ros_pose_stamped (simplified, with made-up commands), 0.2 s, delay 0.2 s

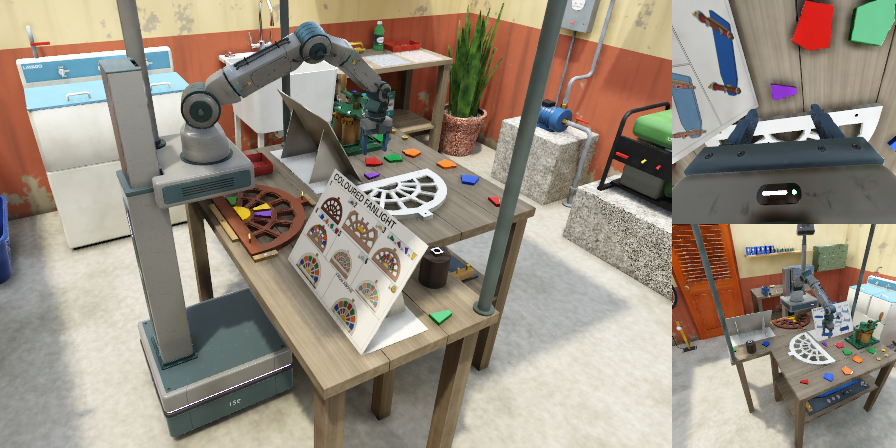R 682 -36 115, 0 0 -100, 100 -6 0, 76. Base. Camera -327 -1471 870, 43 73 -53, 87 -50 3
pose: {position: {x: 0.6816, y: -0.0362, z: 0.1152}, orientation: {x: 0.728, y: 0.685, z: -0.001, w: 0.002}}
gripper: {position: 0.0762}
base: {forward: 0.0000, left: 0.0000, turn_left: 0.000}

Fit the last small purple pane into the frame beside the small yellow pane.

pose: {position: {x: 0.6814, y: -0.0353, z: 0.0530}, orientation: {x: 0.728, y: 0.685, z: 0.000, w: 0.004}}
base: {forward: -0.0001, left: 0.0000, turn_left: 0.000}
